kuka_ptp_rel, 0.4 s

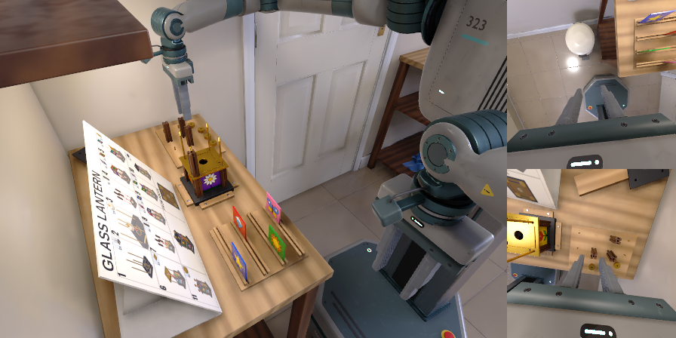R joints 72 74 -77 92 85 -85 13, 546 -572 139, 0 1 -100, 7 -100 -1, 36. L joints 88 38 -94 138 85 -88 103, 406 140 178, 0 0 -100, 6 -100 0, 46. Torso joints 752. Base. Camera 719 265 630, -33 -67 -66, -90 45 -1

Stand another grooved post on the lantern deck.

R: PTP_REL {A1 -1.91, A2 -0.32, A3 -0.35, A4 -0.76, A5 -0.56, A6 2.22, A7 -0.36}
L: PTP_REL {A1 0.01, A2 -0.03, A3 0.00, A4 0.03, A5 0.00, A6 -0.01, A7 0.06}
